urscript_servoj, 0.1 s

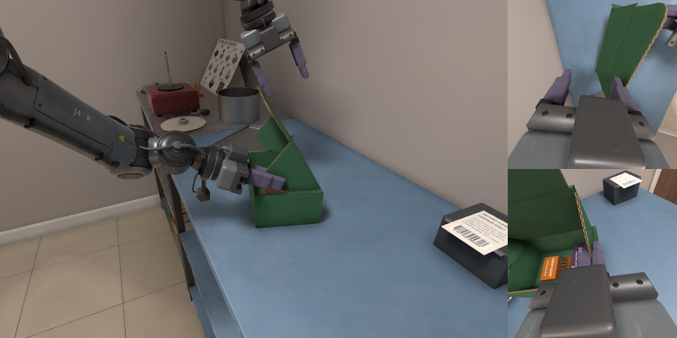R joints 13 3 -86 51 56 -17 46, 448 16 112, 92 14 -37, 15 -99 -1, 6. L joints 61 35 -88 106 -74 -50 74, 466 144 286, 41 6 -91, -90 -16 -41, 76. Torso joints 743. Base. Camera 430 -500 425, -5 87 -48, 100 4 -2
servoj([0.2349, 0.0442, -1.4973, 0.8857, 0.9768, -0.3026, 0.8025]) # right
rq_move(239) # right
servoj([1.0714, 0.6060, -1.5377, 1.8555, -1.2952, -0.8737, 1.2974]) # left
rq_move(49) # left
set_torso([0.743])
set_base([0.000, 0.000, 0.0000])

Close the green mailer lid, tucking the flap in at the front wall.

servoj([0.2332, 0.0398, -1.4969, 0.8764, 0.9802, -0.2986, 0.8063]) # right
rq_move(255) # right
servoj([1.0546, 0.5789, -1.5890, 1.8515, -1.2795, -0.8983, 1.3213]) # left
set_base([0.000, 0.000, -0.0002])
